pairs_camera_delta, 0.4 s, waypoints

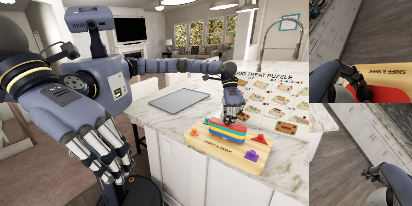R -96 92 254, 9 91 40, 94 6 -35, 96, tips 15 -12 123, 21 106 124, 4 106 125, -13 107 122, -28 104 102. L 326 68 659, 10 91 40, 13 -41 90, 25, tips 16 -26 124, 23 -67 125, 6 -66 126, -10 -43 56, -22 -42 51. Base. Camera 1409, -9 -91 -40

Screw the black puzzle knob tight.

R: position x=-1 y=+0 z=+0 | L: position x=+0 y=+0 z=+0 rotation rx=+1.1 ry=+11.4 rz=+5.5 grip=+9 thumb thumb_x=+0 thumb_y=+5 thumb_z=+0 index index_x=+0 index_y=-5 index_z=+0 middle middle_x=+0 middle_y=-5 middle_z=+0 ring ring_x=+0 ring_y=+0 ring_z=+0 little little_x=+0 little_y=+0 little_z=+0 | base forward=+0 left=+0 turn_left=+0.0
